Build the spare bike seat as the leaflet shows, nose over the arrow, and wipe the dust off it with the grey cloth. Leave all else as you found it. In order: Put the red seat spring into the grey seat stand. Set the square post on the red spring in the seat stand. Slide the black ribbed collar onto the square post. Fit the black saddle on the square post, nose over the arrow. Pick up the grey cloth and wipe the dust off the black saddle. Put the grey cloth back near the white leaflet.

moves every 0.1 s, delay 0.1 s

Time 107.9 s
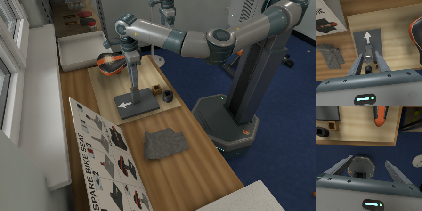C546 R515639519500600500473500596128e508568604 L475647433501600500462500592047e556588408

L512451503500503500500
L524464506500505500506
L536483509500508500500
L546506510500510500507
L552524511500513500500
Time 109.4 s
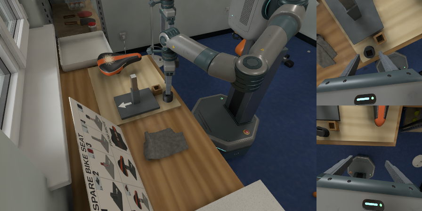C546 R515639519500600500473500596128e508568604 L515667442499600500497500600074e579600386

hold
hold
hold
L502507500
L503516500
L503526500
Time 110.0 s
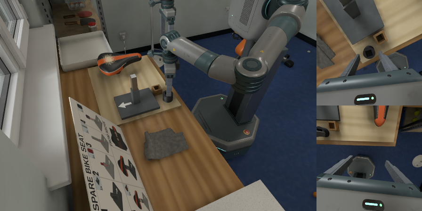C546 R515639519500600500473500596128e508568603 L516669442500600500497500600074e580602386

L502529500
L501527500
L501521501500500500500
L501513501
L501506501
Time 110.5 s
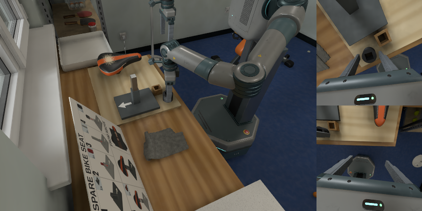C546 R515639519500600500473500596128e508568603 L516680442500600500497500600074e581608386

hold
hold
L501499501500500500460
L501499501500500500460
L501499501500500500460
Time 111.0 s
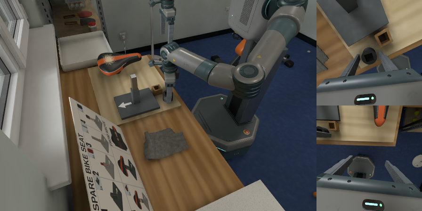C546 R515639519500600500473500596128e508568604 L517681442500600500497500600065e581609386

L501499501500500500490
L501499500500500500490
L501499500500500500490
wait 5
L500490501
L500479501
L498462501500499500500e494480499
L496450500500498500500e492473499
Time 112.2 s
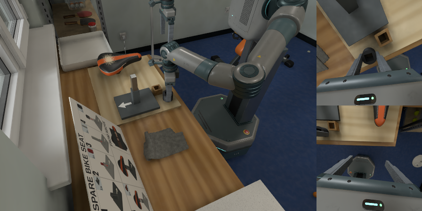C546 R515639519500600500473500596128e508568604 L516679442500600500497500600050e581608386

L490441498500496500500
L485438497500494500500
L478438496500493500500
L472440495500493500500
L466442493500493500500
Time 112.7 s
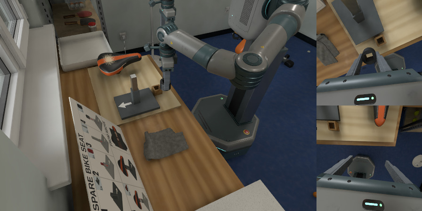C546 R515639519500600500473500596128e508568603 L512658441500600500492500600050e577596386

L461446491500493500500
L456450491500493500500
L452456490500493500500
L448462489499494500500e468473535
L446469488499494501500e467474538
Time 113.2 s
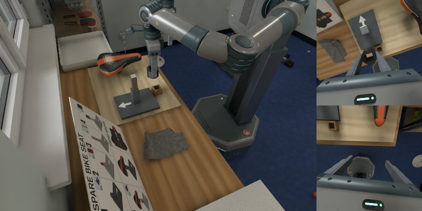C546 R515639519500600500473500596128e508568603 L496637438501600501482499598050e567585394

L449481489
L457494491499497502500
L471506494
L485511496499499501500
L495510497
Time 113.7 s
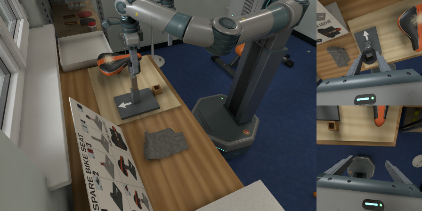C546 R515639519500600500473500596128e508568603 L477630434501600501476499597050e556578408

L500506499
L501502500
hold
hold
hold
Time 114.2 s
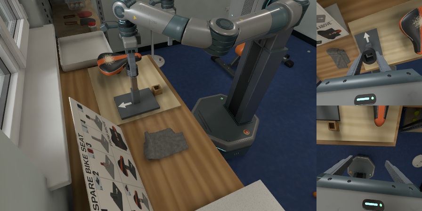C546 R515639519500600500473500596128e508568604 L475633433500600500476500597050e556579408

hold
L502500501
L502502501500502501500
L502504502
L502506501
L502506501500501500500
L502507500
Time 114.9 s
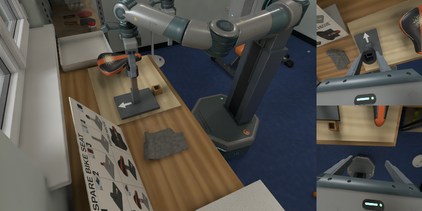C546 R515639519500600500473500596128e508568604 L475635433500600500478500597050e556580408

L501506501
L501506501
L501506501
hold
hold
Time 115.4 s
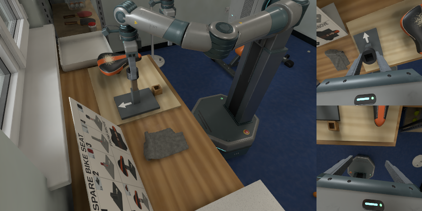C546 R515639519500600500473500596128e508568604 L475638433500600500478500598050e556582408

hold
hold
L502507500
L502516500
L502525500
L501530500
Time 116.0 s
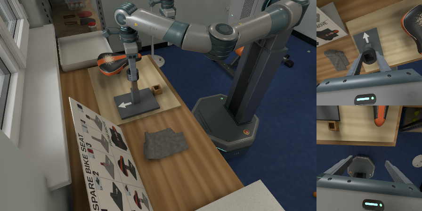C546 R515639519500600500473500596128e508568604 L475640433500600500478500598050e556584407

L501532501
L501532501e499516503
L501526501
L502520500
L502511500
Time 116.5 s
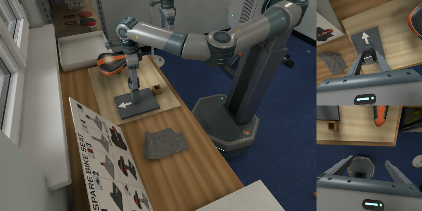C546 R515639519500600500473500596128e508568604 L475653433500600500478500598050e557590407

hold
hold
L501499501
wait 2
L501499501500500500521
hold
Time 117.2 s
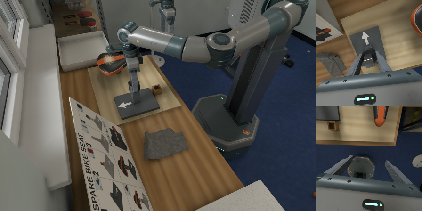C546 R515639519500600500473500596128e508568604 L475656433500600500478500598050e557592407

hold
L501499500
R507498498499500498500 L501494500
R517497495496500495500 L501485500
R533494486493500488494 L501472500
R549490476488501481500 L502460500
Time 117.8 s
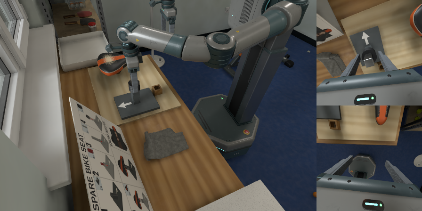C546 R518639518503600498473503596124e508568604 L475654433500600500478500598071e557591407

R563483465484502473495 L505448498500501500500
R573473455480504467500e498530499 L510438494
R574461449478507464496 L519434487500502500500e510465487
R570450444477510462500 L530436477500502500500
R561439442477514462496 L542444468500503500500e531464465
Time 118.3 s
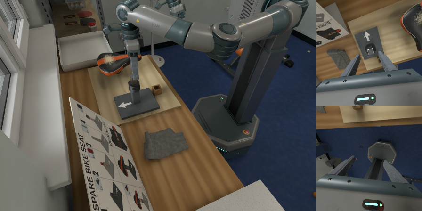C546 R543630503539588474485534593113e507577604 L478632431500600500479500598071e558582405

R550431440477517462500 L552457460500503500500e541473457
R534426440478520463496 L558472455500503499500e548482454
R518423440479523464500 L562484452500503499500e554488453
R502426443481525465497 L563497451500503499500e559493454
R487432445484527467500 L563508452500503499500e561499457
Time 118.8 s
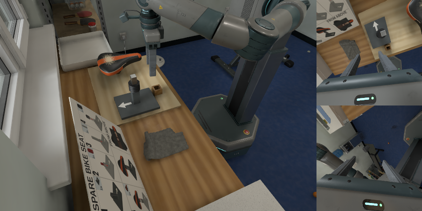C546 R559603479563549439530556577102e507589602 L499618414499600500484500599071e575571388

R476445448488528470497 L560519455501503499500
R466461450492528473500 L553528461
R459477452495528476497 L541532470
R454490455498529479500 L526531481500501499500
R452502459501528481497 L514523491
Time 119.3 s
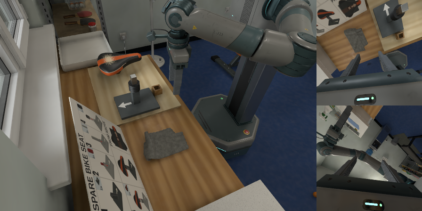C546 R548585458547517414575544550096e507592599 L520627397499600501487499599071e599574372

R453510465503527484500
R454517471505525486497 L503505500
R452526475507525488500e510403470
R447535478510527489497e516408458
R441548481513530490500e522416444
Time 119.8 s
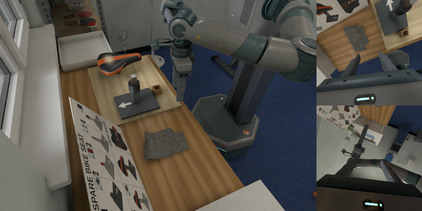C546 R530591444518515403595523522087e507565593 L522632396500600500487500599071e603577370

R435561487517532491497e527425432
R434571495520534493500e533435422
R436578504523534496497e536448417
R440580515525534499500e534465419
R445582525527533501496e531482423
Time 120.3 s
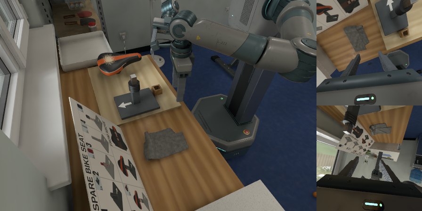C546 R506617439481538409598511484081e516537568 L522632395500600500487500599071e602577370

R450581536529532503500e528494429
R455580546531531505496e529502429
R460573554533529507500e525510437
R466564560533527509500e517519448
R470554566534526511500e509528458
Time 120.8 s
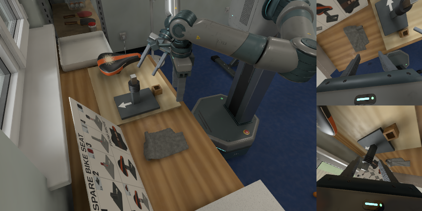C546 R486649454447565445583529452073e526534542 L522632396500600500487500599071e602577370

R473544573537526514500e504535464
R476533579540526517500e501541468
R481517581541525520500e496548475
R486500577542523522500e492553482
R491481569541521525500e490557487
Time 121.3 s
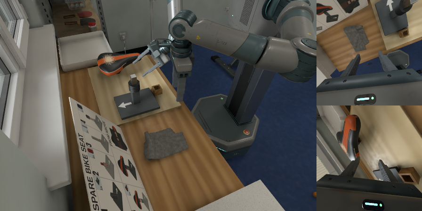C546 R475663482422563502555569452073e528547528 L522632396500600500487500599071e602577370

R496466558540520528500e491560489
R502453543538517531500e497558485
R506454526534513532500e502560482
R507477508526510527500e505568482
R506506497518507520500e509573481 Le497500501
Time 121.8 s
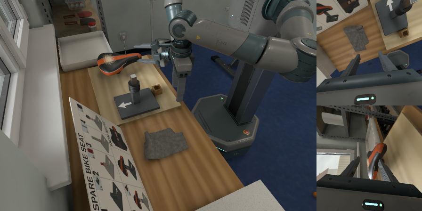C546 R474649501412518544514598488073e525568524 L522632396500600500487500599071e602577370

R503531496510507512500e511574485
R500541499505506506500e511566490
R497537504501505502500e506552498
R496528506500503500500 L501498502
hold
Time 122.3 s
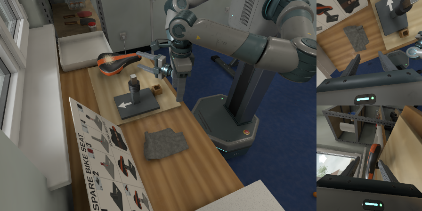C546 R474662500416500554500600500073e528596519 L522632396500600500487500599071e602577370

R498507503
hold
R500500501
hold
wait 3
R501498502
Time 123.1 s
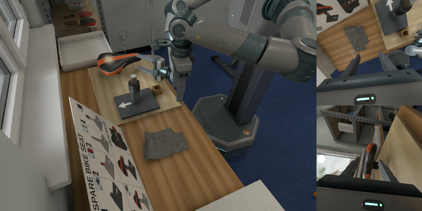C546 R473664501416500554500600500073e528598519 L522632396500600500487500599071e602577370

hold
R502498502
hold
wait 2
R492499507e495505508
R483500513e489510517
